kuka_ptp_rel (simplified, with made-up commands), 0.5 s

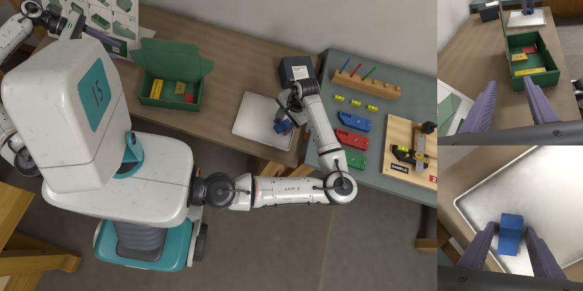R joints 107 84 -102 107 -87 94 -108, 384 -449 17, 0 0 -100, 76 65 0, 53. L joints 102 61 -101 79 -26 74 -80, 513 210 147, 2 -86 -50, -100 -2 0, 46. Torso joints 216. Base. Camera -96 -227 929, 37 1 -93, 15 -99 5

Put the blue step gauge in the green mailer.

R: GRIP(37.8)
